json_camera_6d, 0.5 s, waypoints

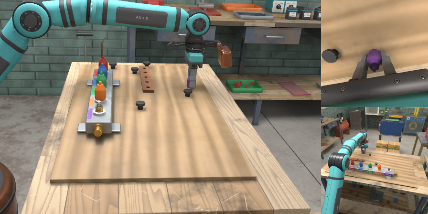R 115 -91 1475, -5 92 39, -10 -40 91, 31. Camera 525, 5 -92 -40
{"arm": {"position": [0.115, -0.091, 1.475], "rotation": [-0.994, -0.009, -0.111, -0.098, -0.396, 0.913], "gripper": 0.031}}

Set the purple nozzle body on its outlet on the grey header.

{"arm": {"position": [0.100, -0.104, 1.447], "rotation": [-0.994, -0.008, -0.111, -0.098, -0.396, 0.913], "gripper": 0.024}}
